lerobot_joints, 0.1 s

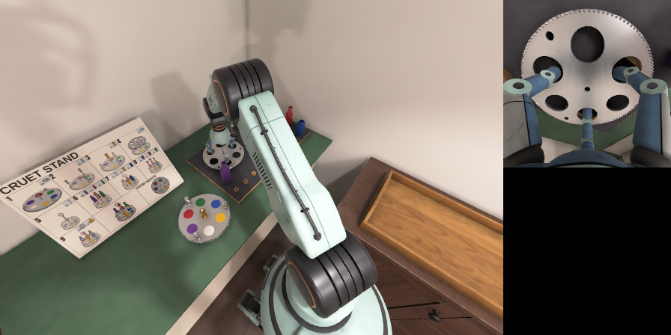R joints 23 47 78 4 48 -117, 528 -234 832, -1 0 -100, -4 100 0, 88, tips 0 -52 147, 45 26 147, -45 26 147. Torso joints 261. Base. Camera 23 153 1504, 41 -47 -78, -76 -65 0
{"j1.pos": 22.7, "j2.pos": 46.8, "j3.pos": 78.1, "j4.pos": 3.9, "j5.pos": 47.7, "j6.pos": -117.2, "grip.pos": 62, "thumb_x.pos": 0.0, "thumb_y.pos": -52.3, "thumb_z.pos": 146.7, "index_x.pos": 44.6, "index_y.pos": 25.6, "index_z.pos": 146.7, "middle_x.pos": -44.6, "middle_y.pos": 25.9, "middle_z.pos": 147.1, "t1.pos": 261.2, "forward.pos": 0.0, "left.pos": 0.0, "turn_left.pos": 0.0}

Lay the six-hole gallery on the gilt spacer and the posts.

{"j1.pos": 22.7, "j2.pos": 47.4, "j3.pos": 78.1, "j4.pos": 3.9, "j5.pos": 47.0, "j6.pos": -117.2, "grip.pos": 62, "thumb_x.pos": 0.0, "thumb_y.pos": -52.1, "thumb_z.pos": 146.7, "index_x.pos": 44.5, "index_y.pos": 25.8, "index_z.pos": 146.9, "middle_x.pos": -44.7, "middle_y.pos": 26.0, "middle_z.pos": 147.0, "t1.pos": 261.2, "forward.pos": 0.0, "left.pos": 0.0, "turn_left.pos": 0.0}
